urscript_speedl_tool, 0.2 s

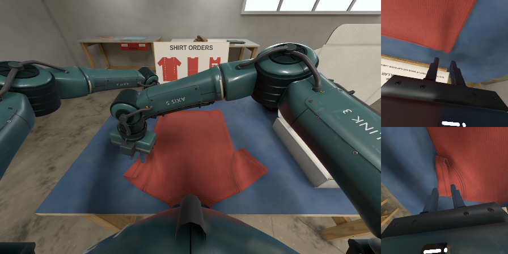R -178 360 248, -20 98 4, 96 21 -17, 31. L -158 360 585, 1 85 52, -100 2 -1, 28. Base. Head 0 42. Camera 425, 0 67 74, 100 0 0

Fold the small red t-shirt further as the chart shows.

speedl(in_tool([-0.019, -0.015, 0.012, 0.00, -0.02, -0.06]), a=5) # right
rq_move(184) # right
speedl(in_tool([0.001, 0.001, 0.006, 0.00, -0.01, 0.06]), a=5) # left
rq_move(192) # left
set_base([0.000, 0.000, 0.00])
set_head([0.00, 0.00])
